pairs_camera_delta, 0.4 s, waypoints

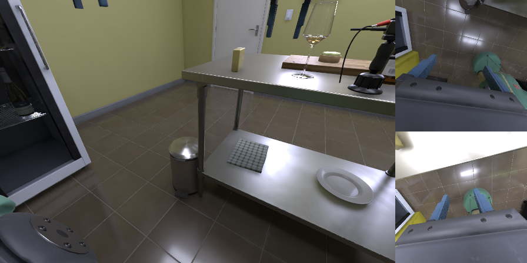R 229 -265 455, -1 84 55, 85 30 -44, 57. L -294 -353 461, 0 85 53, 85 28 -45, 110. Camera 1068, 0 -85 -53

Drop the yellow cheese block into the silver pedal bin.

R: position x=-53 y=+69 z=+47 rotation rx=+6.8 ry=-2.0 rz=+1.4 grip=-57 | L: position x=+61 y=-6 z=+21 rotation rx=+1.6 ry=+0.0 rz=-0.8
